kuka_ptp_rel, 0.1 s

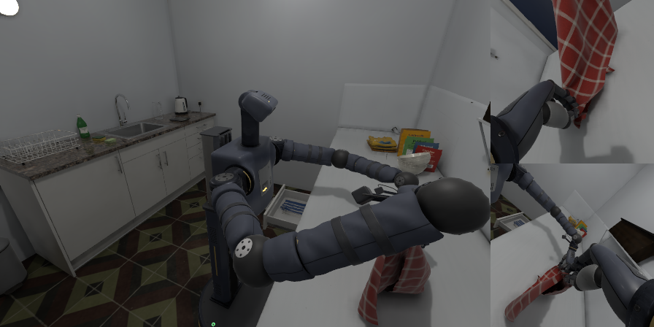R joints 97 51 -59 68 132 -95 -57, 542 -261 1202, 9 33 -94, -2 95 33, 0, tips 15 38 125, 22 52 126, 1 52 127, -12 47 121, -28 48 110. L joints 81 23 -77 68 94 -59 -26, 649 22 940, 4 -4 -100, -40 91 -6, 0, tips 18 -44 122, 22 -58 126, 4 -56 125, -13 -51 122, -28 -53 109. Torso joints 643. Base. Camera 411 -760 1525, -41 81 -41, 89 45 -1

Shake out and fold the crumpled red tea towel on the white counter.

R: PTP_REL {A1 0.04, A2 0.76, A3 0.12, A4 1.86, A5 -0.21, A6 0.50, A7 1.04}
L: PTP_REL {A1 0.62, A2 1.83, A3 0.83, A4 2.55, A5 0.47, A6 -0.93, A7 0.59}
L: SET_index({index_x -0.2, index_y 0.9, index_z -0.6})
L: SET_ring({ring_x 0.0, ring_y 1.4, ring_z 0.0})
